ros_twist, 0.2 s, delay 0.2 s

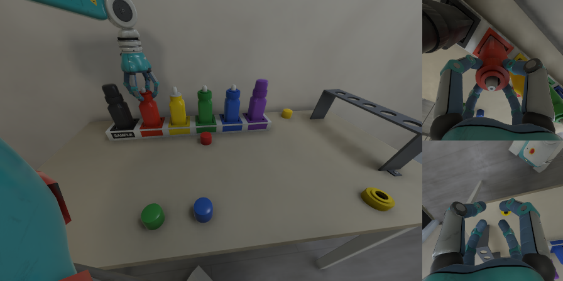R 441 -283 246, 2 0 -100, 27 96 0, 33, tips 0 -23 123, 23 0 123, 0 23 123, -23 0 123. L 386 535 160, 0 0 -100, 81 59 0, 44, tips 0 28 122, 29 0 122, 0 -29 122, -29 0 122. Base. Head 38 38. Camera 144 53 336, 62 48 -62, 61 -79 0

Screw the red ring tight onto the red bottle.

right_twist: {linear: {x: 0.000, y: 0.000, z: 0.000}, angular: {x: 0.00, y: 0.00, z: 0.00}}
right_gripper: {position: 0.033}
right_thumb: {thumb_x: 0.000, thumb_y: 0.000, thumb_z: 0.000}
right_index: {index_x: 0.000, index_y: 0.000, index_z: 0.000}
right_middle: {middle_x: 0.000, middle_y: 0.000, middle_z: 0.000}
right_ring: {ring_x: 0.000, ring_y: 0.000, ring_z: 0.000}
left_twist: {linear: {x: 0.000, y: 0.000, z: -0.002}, angular: {x: 0.03, y: 0.00, z: -1.97}}
left_gripper: {position: 0.029}
left_thumb: {thumb_x: 0.000, thumb_y: 0.000, thumb_z: 0.000}
left_index: {index_x: 0.000, index_y: 0.000, index_z: 0.000}
left_middle: {middle_x: 0.000, middle_y: 0.000, middle_z: 0.000}
left_ring: {ring_x: 0.000, ring_y: 0.000, ring_z: 0.000}
cmd_vel: {linear: {x: 0.000, y: 0.000}, angular: {z: 0.00}}
head: {pan: 0.00, tilt: 0.00}
